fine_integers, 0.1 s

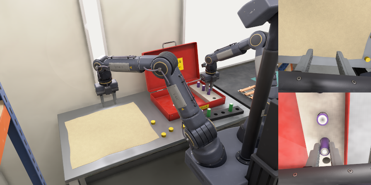R 499 -187 76, 0 0 -100, 1 -100 0, 20. L 422 514 225, 0 0 -100, -1 -100 0, 50. Base. Camera -533 676 826, 82 -28 -50, -37 -93 -8
49896,-18656,7645,31410,118,38,1987,42161,51436,22514,31380,-167,2,5050,0,0,0

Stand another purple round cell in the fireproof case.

49889,-18720,6849,31402,117,15,3587,42157,51441,22506,31381,-166,0,5050,0,-5,-1
